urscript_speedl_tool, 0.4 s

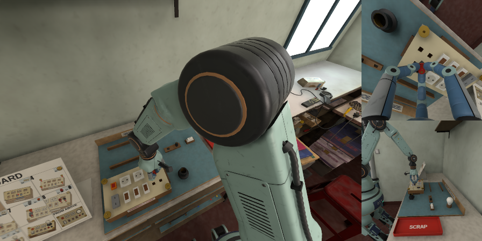R -119 603 289, 0 100 1, -86 0 -50, 11, tips 0 -13 146, 12 6 146, -12 7 146. Base. Camera 732, 0 70 71, 100 0 0

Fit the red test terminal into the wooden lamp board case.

speedl(in_tool([0.036, 0.037, 0.053, 0.00, 0.01, -0.36]), a=5)
rq_move(255)
set_thumb([0.000, 0.000, 0.000])
set_index([0.000, 0.000, 0.000])
set_middle([0.000, 0.000, 0.000])
set_base([0.000, 0.000, 0.000])
